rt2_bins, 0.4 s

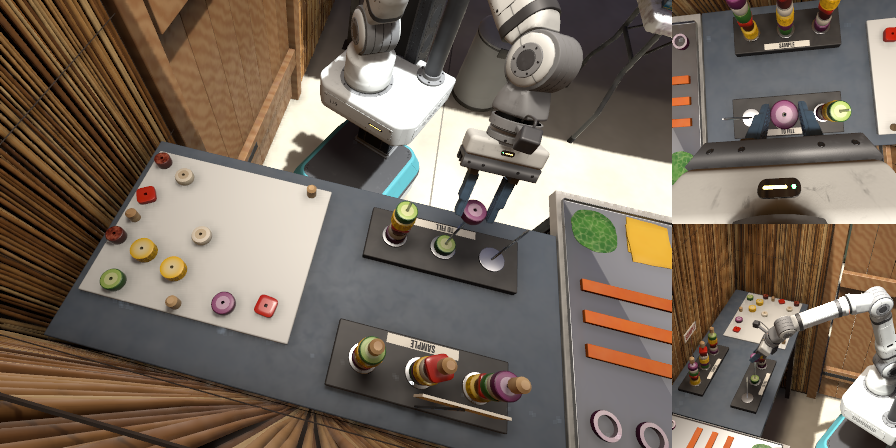R 483 458 181, 49 21 -85, 39 -92 0, 40. Camera 857 415 665, -39 -22 -89, -60 80 6

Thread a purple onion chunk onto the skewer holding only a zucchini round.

0 128 128 102 128 128 128 167
